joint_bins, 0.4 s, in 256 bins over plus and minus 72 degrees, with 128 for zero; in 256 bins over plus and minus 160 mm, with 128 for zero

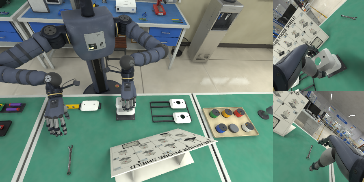R joints 72 69 -76 128 25 -73 80, 556 -293 141, 40 -5 -92, 89 -21 40, 90, tips 15 -6 125, 21 96 127, 4 100 125, -13 101 121, -28 100 105. L joints 81 26 -72 103 55 -83 49, 561 20 147, 1 5 -100, -92 39 1, 71, tips 15 -3 125, 21 -88 125, 4 -89 125, -12 -89 121, -27 -83 111. Torso joints 605. Camera 900 -137 763, -50 32 -80, 45 89 8

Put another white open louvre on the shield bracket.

128 128 128 128 128 128 128 239 128 128 128 128 128 128 128 128 128 128 128 128 128 128 128 122 129 125 129 121 133 129 150 128 128 128 128 128 128 128 128 128 128 128 128 128 128 128 128
